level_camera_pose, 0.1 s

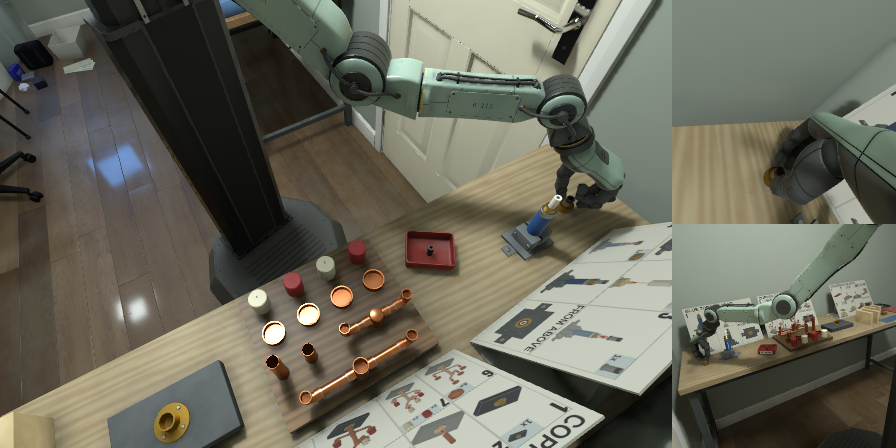R 473 643 479, 0 100 0, 93 0 -36, 21, tips 20 37 149, 31 77 150, 9 77 150, -13 48 80. Base. Camera 689, -5 83 55, 100 6 0
R618661370500600500593500464021t500500500i500500500m500500500r500500500 B500500500

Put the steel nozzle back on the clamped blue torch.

R618663370500600500593500464011t500505500i500494500m500494500
